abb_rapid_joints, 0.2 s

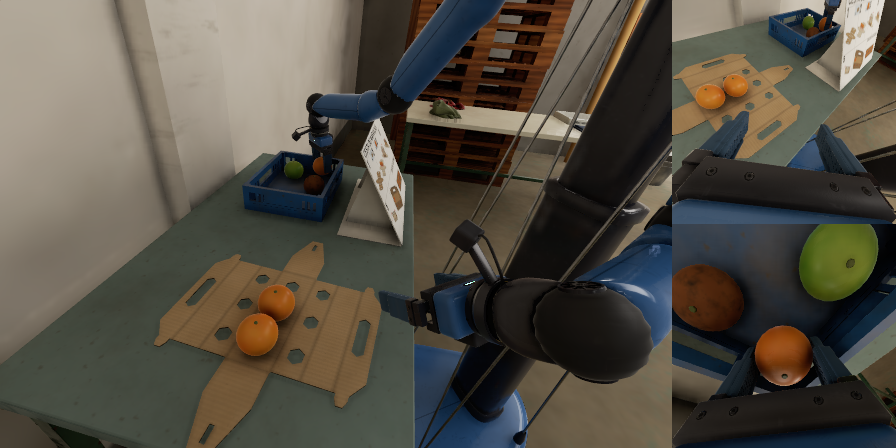R joints 66 28 53 -8 -83 104, 253 -690 74, -14 -2 -99, 18 -98 0, 71. L joints 11 -12 109 55 -99 92, 373 85 197, 7 -81 -58, -100 -9 0, 94. Torso joints 842. Base. Camera 622 340 521, -33 -77 -54, -93 35 7
T_ROB_R: MoveAbsJ [66.5,27.9,53.1,-7.9,-82.8,104.0], vmax, fine, tool0;
T_ROB_R: g_MoveTo 71.1;
T_ROB_L: MoveAbsJ [10.6,-12.0,109.1,55.3,-98.6,92.5], vmax, fine, tool0;
T_ROB_L: g_MoveTo 94.0;
Set_torso [841.5];
Set_base [0.0,0.0,0.0];

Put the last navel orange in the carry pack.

T_ROB_R: MoveAbsJ [65.8,24.8,66.5,-7.9,-92.8,100.3], vmax, fine, tool0;
T_ROB_R: g_MoveTo 66.1;
T_ROB_L: MoveAbsJ [10.7,-11.9,109.0,55.4,-98.7,92.4], vmax, fine, tool0;
